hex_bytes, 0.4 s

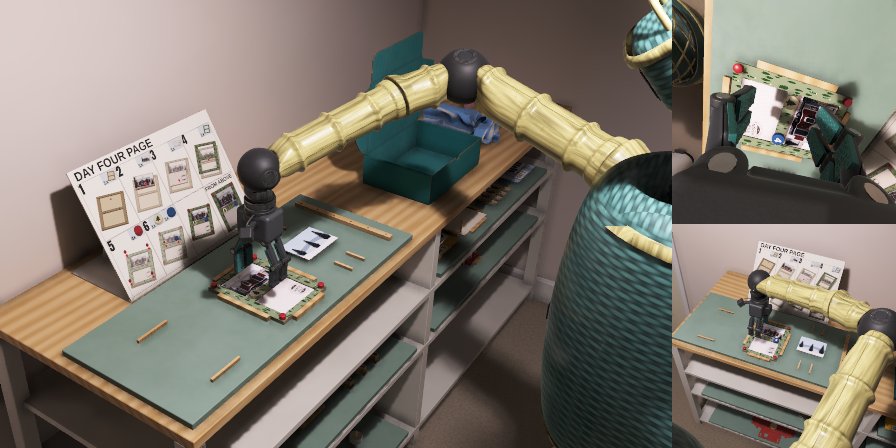R -130 948 1383, -1 100 0, -83 -1 55, 78. Camera 1044, 1 52 86, 100 -3 0

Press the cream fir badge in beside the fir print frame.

80D5D450C8008007FF000
